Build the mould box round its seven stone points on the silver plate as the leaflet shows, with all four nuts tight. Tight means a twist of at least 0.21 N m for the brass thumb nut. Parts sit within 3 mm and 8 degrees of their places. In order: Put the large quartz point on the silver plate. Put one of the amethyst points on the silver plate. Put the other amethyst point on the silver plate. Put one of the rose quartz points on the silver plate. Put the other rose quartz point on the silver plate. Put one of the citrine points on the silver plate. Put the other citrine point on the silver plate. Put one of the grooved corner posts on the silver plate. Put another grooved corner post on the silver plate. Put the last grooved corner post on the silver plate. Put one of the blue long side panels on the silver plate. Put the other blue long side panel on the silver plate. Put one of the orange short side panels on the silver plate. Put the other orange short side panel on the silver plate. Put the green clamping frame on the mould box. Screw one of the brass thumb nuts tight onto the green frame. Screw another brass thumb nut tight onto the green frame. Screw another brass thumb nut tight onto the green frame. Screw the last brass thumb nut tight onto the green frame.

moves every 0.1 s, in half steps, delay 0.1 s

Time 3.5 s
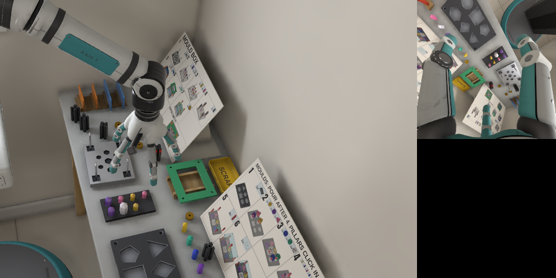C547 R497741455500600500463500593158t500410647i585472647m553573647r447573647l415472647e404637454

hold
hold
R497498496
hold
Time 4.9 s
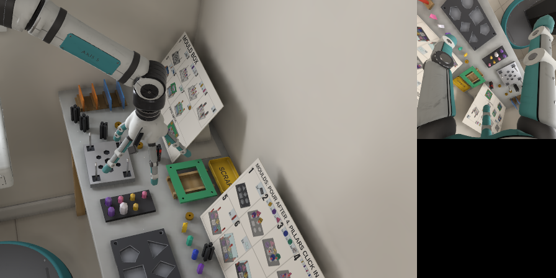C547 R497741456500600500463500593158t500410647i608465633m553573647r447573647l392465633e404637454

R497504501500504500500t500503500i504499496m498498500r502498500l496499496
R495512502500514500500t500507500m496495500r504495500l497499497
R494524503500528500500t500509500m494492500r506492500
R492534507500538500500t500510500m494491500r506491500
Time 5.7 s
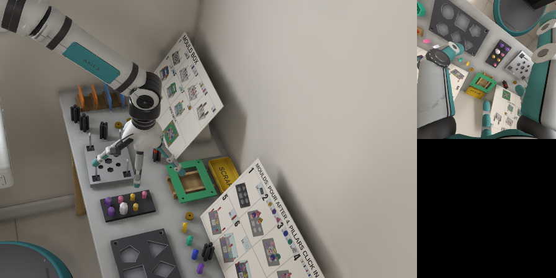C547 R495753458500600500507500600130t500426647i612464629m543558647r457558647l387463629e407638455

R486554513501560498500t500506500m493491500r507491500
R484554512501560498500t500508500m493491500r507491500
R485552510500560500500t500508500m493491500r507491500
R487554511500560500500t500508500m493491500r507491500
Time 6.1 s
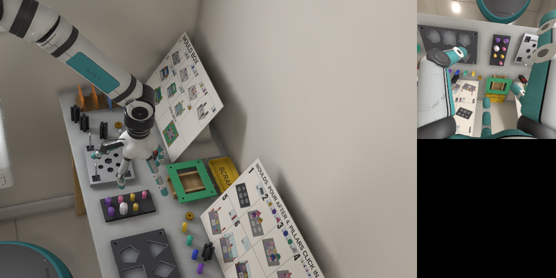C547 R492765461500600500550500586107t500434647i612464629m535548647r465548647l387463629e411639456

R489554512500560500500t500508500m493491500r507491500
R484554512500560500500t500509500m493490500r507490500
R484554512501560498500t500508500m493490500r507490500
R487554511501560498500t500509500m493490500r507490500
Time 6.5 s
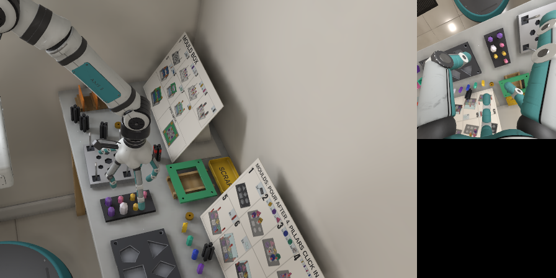C547 R489779465500600500586500550079t500445647i612464629m526536647r474536647l387463629e419642458

R487554511500560500500t500510500m493490500r507490500
R487552511500562500500t500511500m493490500r507490500
R484552512501562498500t500512499m493490499r507490499
R484554512501560498500t500511499m496495499r504495499
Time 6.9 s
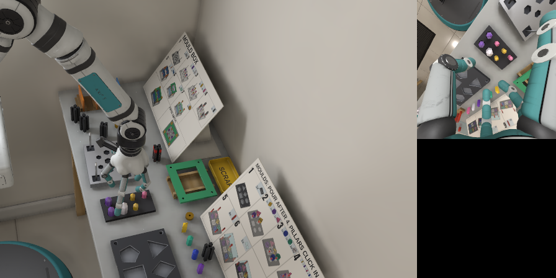C547 R487790467500600500599501512056t500456647i612464629m519526647r481526647l387463629e425645459

R484554512500558500500t500511500m497495500r503495500
R487552511500558500500t500511500m498498500
R490548510501556498500t500511500
R489542508501548498500t500505498i499500501m496495498r504495498l501500501
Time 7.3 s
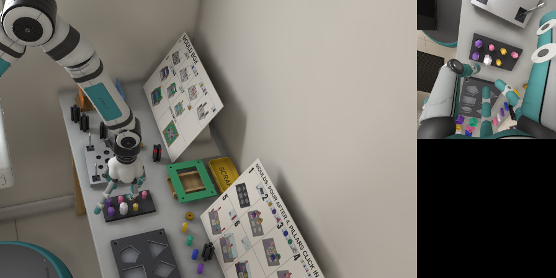C547 R484802470500600500595500468038t500469647i612464629m515520647r485520647l387463629e432650462

R490534506500538500500t500501500i501500500m500499500r501500500l501500500
R493524505500528500500t500502500l501500500
R496514503501518498500t500505499i499500501m498497499r502498499l501500501
Rt500500501i499500500m501501500r499501500l499500499
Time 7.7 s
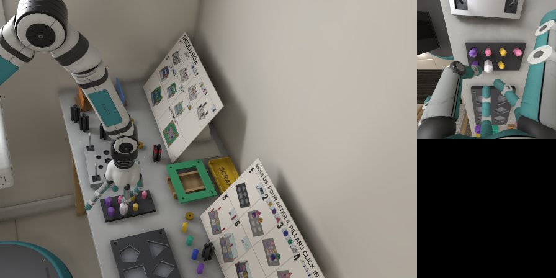C547 R482809472500600500582500443032t500475646i612464630m514519646r487519647l388463629e438655464

Rt500499501m500501500
Rt500499501i503499497m502502501
R498498499500500500500t500501500
Ri504499496
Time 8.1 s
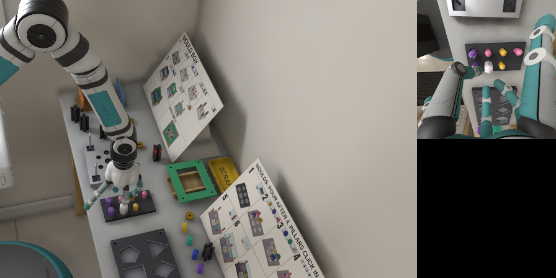C547 R482809472500600500582500442033t500475647i611464631m514519647r486520647l388464629e438655464

Ri503499497m500501500
hold
hold
R499498497
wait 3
R502506496500506500500
R505516496500512500500
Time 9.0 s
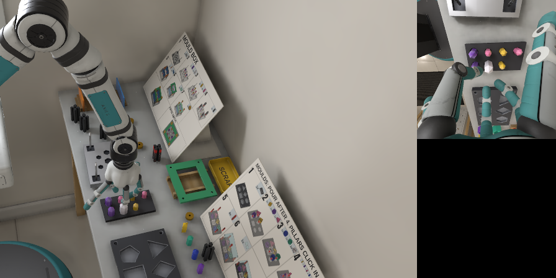C547 R482809472500600500582500442033t500475647i612464630m514520647r486520647l388464629e439655464

R506530497500514500500
R505540496500512500500
R502542496500508500500
R501540498
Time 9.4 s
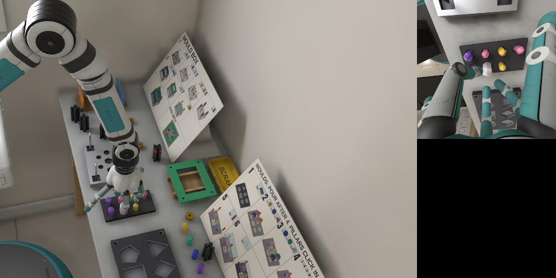C547 R484815471500600500576500435033t500475647i612464630m514520647r486520647l388464629e443660464

R498534499
R498528499
R498516499
hold
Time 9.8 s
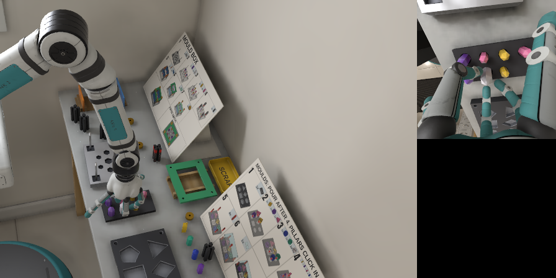C547 R484823471500600500575500434033t500475647i612464630m514520647r486520647l388464629e448665465

hold
Rt500502500i501500499m499498500r501498500
Rt500505500m497496500r503496500
Rm497496500
Rt500505500i502499498m497496500r503496500
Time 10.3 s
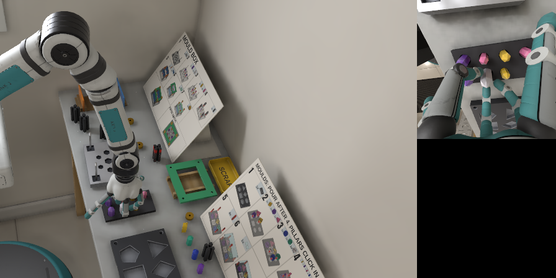C547 R484824471500600500575500434028t500478647i611464631m513518647r487518647l388464629e449666465

Rt500505500m497496500r503496500
Rt500505500m497495500r503496500
Rt500503498m498497498r502497498
Rt500508495i498501501m495493495r505493495l501500502
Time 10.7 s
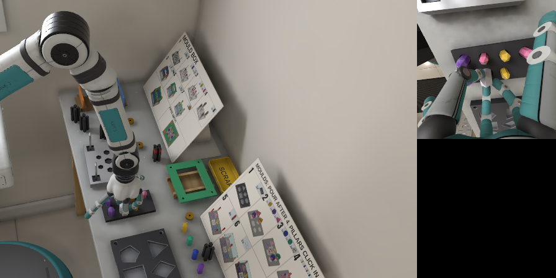C547 R484824471500600500575500434021t500482648i612464630m511515648r489515648l388464629e449666465

R499496497t500514491i495502504m492489492r508489492l503501503
R499476497t500516491i492502506m491488492r509489492l506502505
R498452499i494502505l506502505
R498424499i496501503l506502505
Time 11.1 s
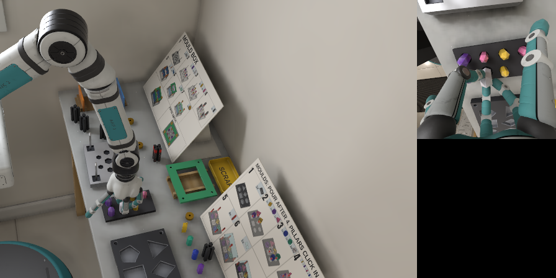C547 R484819471500600500575500434019t500483646i602467638m511514647r490514646l392465633e445662465

R497408505500496500500l506502505
R486416529500482500500i499500500m490488492l506502504
R474436556500466500500l506502504
R466466579500452500500i501500499l506502504
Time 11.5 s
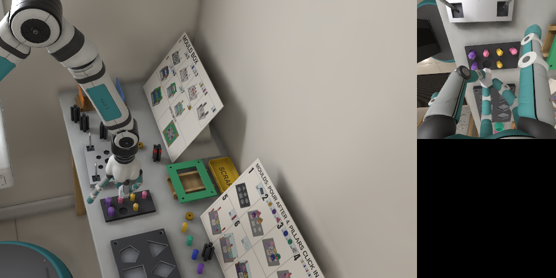C547 R481802477501600500583499445019t500483646i597468642m511514647r490514646l399467638e432651466

R461494592502444501500l507502504
R459514596502442501500l507502504
R460524594500442500500l507502504
R461534593500444500500
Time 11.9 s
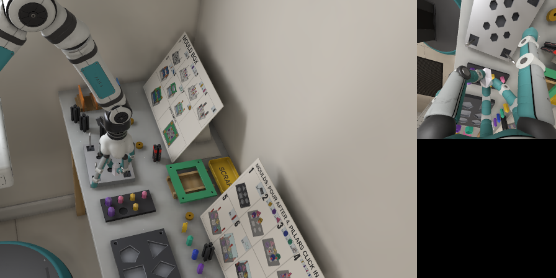C547 R474803496500600499598499479019t500483646i595469643m511514647r490514646l406469642e429650474

R461540588502446501500l505502502
R462542582502450501500
R467540573502454501500
R479540548502470501500
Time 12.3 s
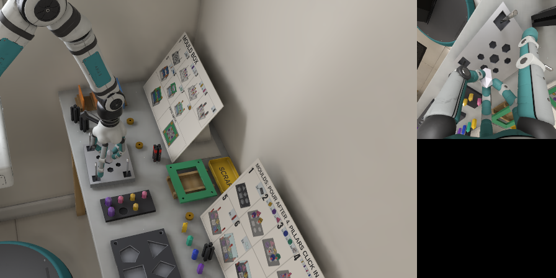C547 R466812515500600499598500519019t500483646i595469643m511514647r490514646l411471645e430656488

R491534520502486501500
R496520503
hold
hold
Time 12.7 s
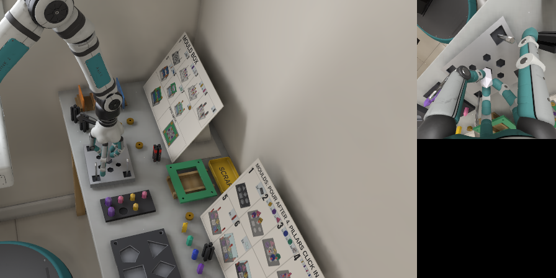C547 R464818520500600499596500529019t500483646i595469643m511514647r490514646l412471645e432662494

hold
hold
R503502499
R505504498501502498500
R505506498500504500500
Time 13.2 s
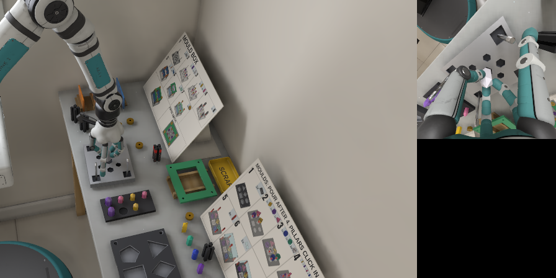C547 R465819520500600500596500529019t500483646i595469643m511514647r490514646l412471645e433662495

R502508496r510490493
R501508498
R498508499
R498508499
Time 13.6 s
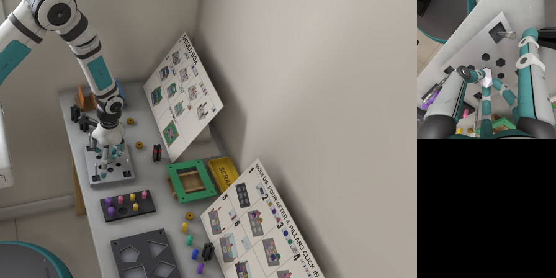C547 R465820520500600499596500527019t500483646i595469643m511514647r490514646l412471645e434664495

R499508497
R499504497
hold
hold
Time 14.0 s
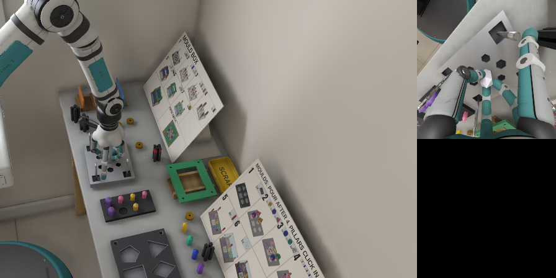C547 R465822520500600499596500527019t500483646i595469643m511514647r490514646l412471645e435665496

Rt500507496i502499499m494494496r505495497
Rt500500499i501500500m500499500r500499500
Rt500499500m500501500r500501500
Rm501501500r500501500
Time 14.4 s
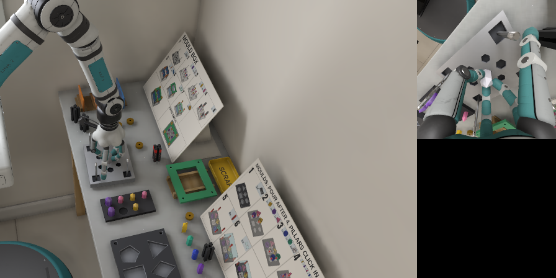C547 R465822520500600499596500527022t500481646i595469643m512515647r489514647l412471645e435665496

Rt500499500
Ri502499499m501501500r499501500l498499499
Rt500497500i504498497m502503500r498503500l496499498
Rr498504500
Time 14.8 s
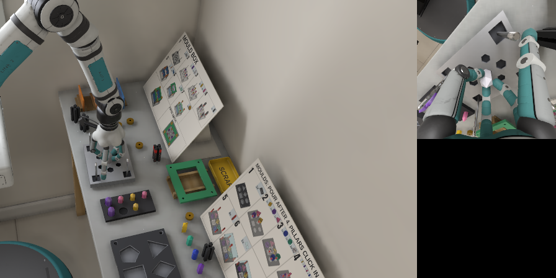C547 R465822520500600499596500527025t500480646i596469643m513517647r488516647l410471644e435665496

Ri503499498
Ri508497494m500501500r499501500l489496494
R499486497t500499500i511497492l488496493
R499464497i509497493l484495490
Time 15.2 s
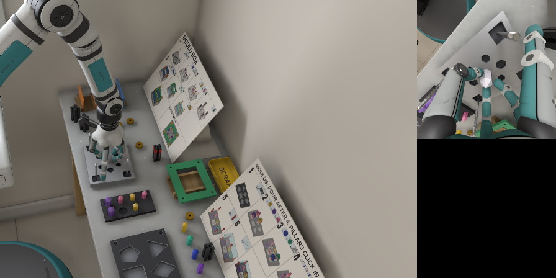C547 R465822520500600499596500527030t500478646i601467639m514519647r486519647l404469641e435665496

R501442485i508497493l488496491
R505430462i506498495l491497493
R511436435
R515454410i503499497l497499497
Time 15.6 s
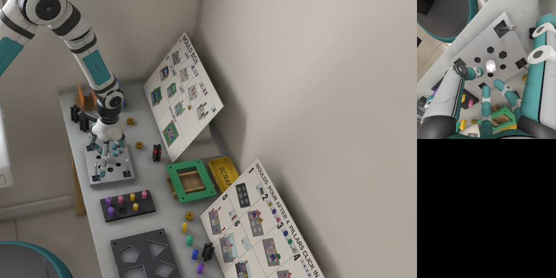C547 R466809515500600500596500527030t500477646i610464631m514519647r486518647l389464631e430657490

R516472395500500500500
R519482390
R519494390
R518506389
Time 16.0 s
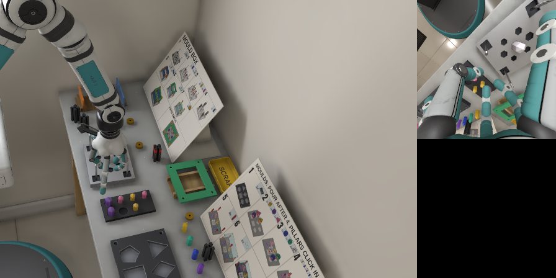C547 R470804492500600501596500527030t500477646i612463629m514519647r486518647l388464629e428650476

R516516395
R514526403
R511534426
R506540460
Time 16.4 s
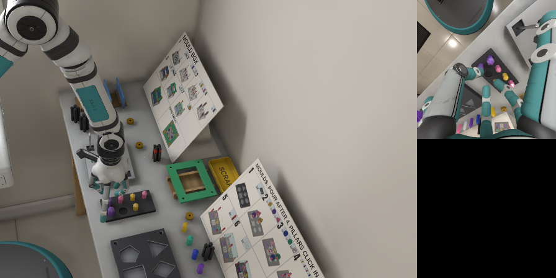C547 R473808471500600501596500527030t500477646i612463629m514519647r486518647l387464629e433651465

R502534488
R499516497
hold
hold
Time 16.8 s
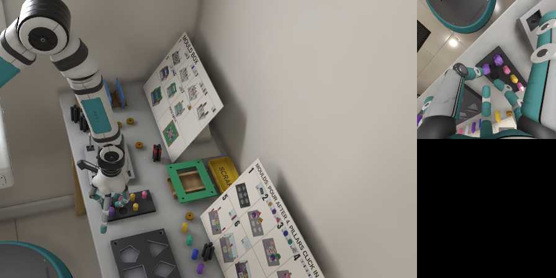C547 R474814468500600500596500528030t500477646i612463629m514519647r486518647l387464629e439656463

R502514496
R503530495
R502538496
R499536497
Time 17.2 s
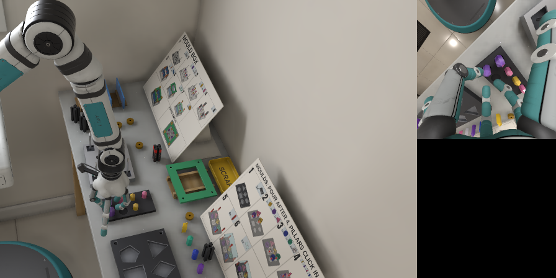C547 R475819467500600500596500527030t500477646i612463629m514519647r486518647l387464629e443660463

R499532497
R498528499
R496516498
hold
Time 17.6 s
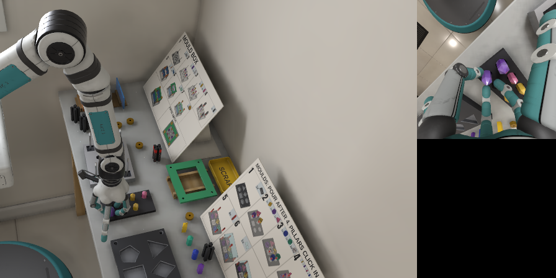C547 R475825467500600500596500527030t500477646i612463629m514519647r486518647l387464629e447664464

hold
hold
Rt500501501m499498500r502499500
Rt500504501m497495500r503496500
Rt500505500r503496500
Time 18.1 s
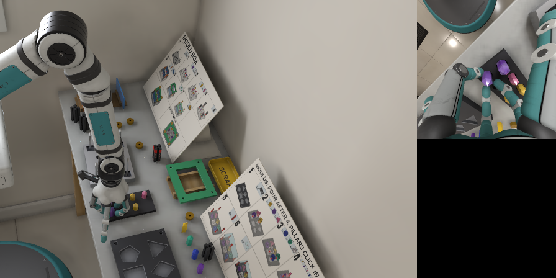C547 R474825467500600500596500527030t500477646i612463629m513519647r486518647l387464629e448664463

Rt500506500m496495500r503495500
Rt500506499m496495499r503495499
Rt500505500m496495500r504495500
Rt500501500m499499499r504495500
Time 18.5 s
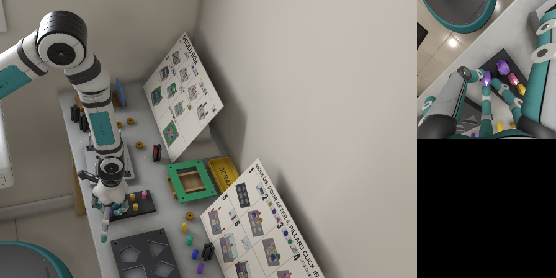C547 R474825467500600500596500527018t500484647i612463629m510514648r490514647l387464629e448664464

Rt500506497i499501501m496494496r503496497l501500501
R498500499t500512492i495502505m492490492r506492493l503501503
Rt500513492i494502505m493490493l506502505
Ri494502505m494491494l506502505
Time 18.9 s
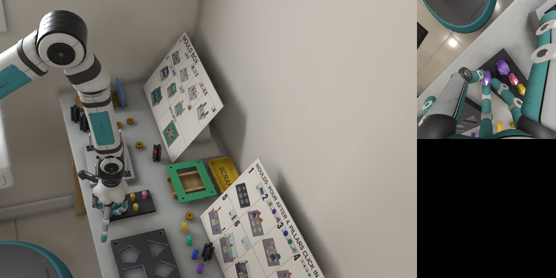C547 R474825467500600500596500527015t500484647i612464630m509513647r491512647l388464630e448664464

Rt500511494i494502505l506502505
R499494497i494502505l506502505
R499474497i494502504l506502504
R498450499i494502504l506502504
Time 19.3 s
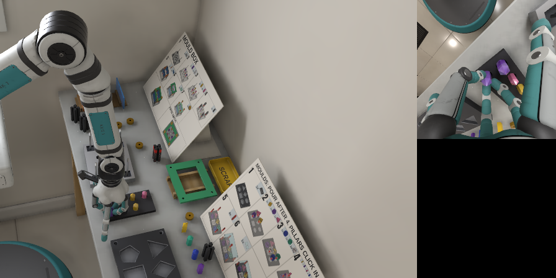C547 R475824467500600500596500527014t500485646i603466637m509513647r491512646l396466636e446663463

R496424507500502500500i494502504m495490495l506502504
R497408519i493502504l507502504
R491420550500506500500t500512493m494490494r505492495l507502504
R484446583500512500500t500513492m493488493r506491494l507502504
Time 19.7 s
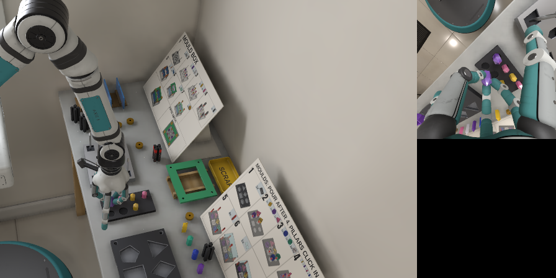C547 R474810469500600500596500527014t500485646i597469641m509513647r492512646l402468640e436653463

R481474601502514501500t500515491i496501502m492487492r506490493l505502503
R483494607502514501500i496501502m492487491r507489493l505502502
R483514607502514501500t500515491
R481530601502514501500i497501501
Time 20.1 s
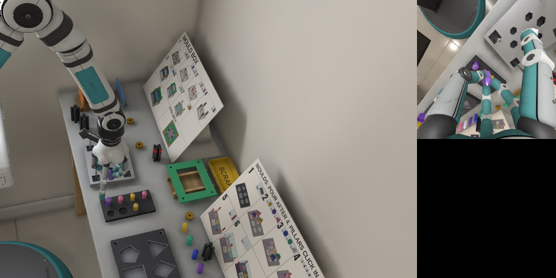C547 R471803493501600500599499516014t500485646i591470644m509513647r492511646l410471645e428651476

R483548584502512501500
R489562562502508501500
R493560533
R497546510503502499500
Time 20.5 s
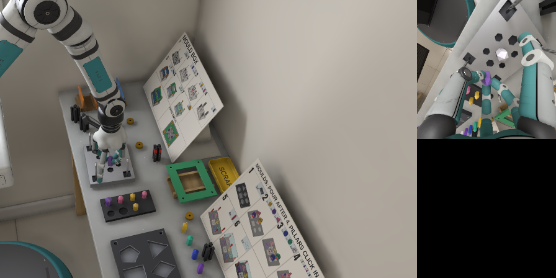C547 R468815510500600499600500508014t500485646i589471645m509512646r492511646l412471645e434660488

R498524499
R499508497t500513493m494488494r505492495
R499500497500500500500t500511494m496490495r504493496l500500501
hold
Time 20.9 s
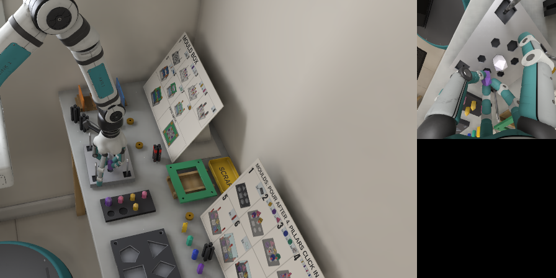C547 R468819510500600500600500508014t500485646i589471645m509513647r492511646l411471645e436662489

Rm495490494
hold
R498502499500504500500
R500506500500508500500
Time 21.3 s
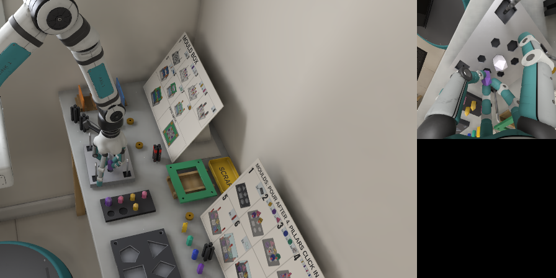C547 R468819510500600500600500507014t500485646i589471645m509512647r491512646l411471646e436662489

R500508500
R499506497
R499506497
R499508497
